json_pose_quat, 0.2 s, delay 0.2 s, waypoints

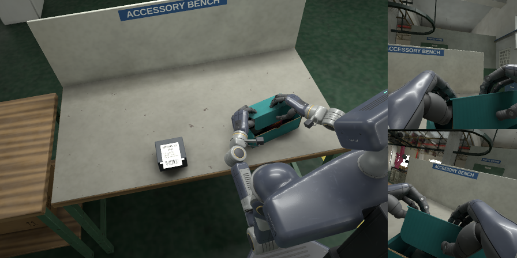R 522 -14 146, 39 55 -74, 80 19 56, 39, tips 15 17 124, 21 69 125, 4 71 125, -12 72 122, -27 70 110. L 534 75 144, 52 -72 -45, -75 -15 -64, 3, tips 12 -34 124, 20 -49 123, 3 -54 124, -13 -56 122, -29 -53 109. Base. Camera -254 455 1172, 60 -9 -79, -23 -97 -6
{"right": {"position": [0.522, -0.014, 0.146], "rotation": [0.007, 0.524, 0.771, 0.361], "gripper": 0.039, "thumb": [0.015, 0.017, 0.124], "index": [0.021, 0.069, 0.125], "middle": [0.004, 0.071, 0.125], "ring": [-0.012, 0.072, 0.122], "little": [-0.027, 0.070, 0.110]}, "left": {"position": [0.534, 0.075, 0.144], "rotation": [0.039, 0.547, -0.652, 0.523], "gripper": 0.003, "thumb": [0.012, -0.034, 0.124], "index": [0.020, -0.049, 0.123], "middle": [0.003, -0.054, 0.124], "ring": [-0.013, -0.056, 0.122], "little": [-0.029, -0.053, 0.109]}, "base": [0.000, 0.000, 0.000]}

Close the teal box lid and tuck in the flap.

{"right": {"position": [0.514, -0.015, 0.125], "rotation": [0.063, 0.491, 0.761, 0.420], "gripper": 0.024, "thumb": [0.015, 0.024, 0.123], "index": [0.021, 0.069, 0.124], "middle": [0.004, 0.070, 0.125], "little": [-0.027, 0.069, 0.110]}, "left": {"position": [0.527, 0.074, 0.125], "rotation": [0.004, 0.517, -0.657, 0.548], "gripper": 0.000, "thumb": [0.015, -0.062, 0.113], "index": [0.020, -0.039, 0.118], "middle": [0.005, -0.044, 0.119], "ring": [-0.012, -0.051, 0.120], "little": [-0.029, -0.050, 0.108]}, "base": [0.000, 0.001, 0.000]}
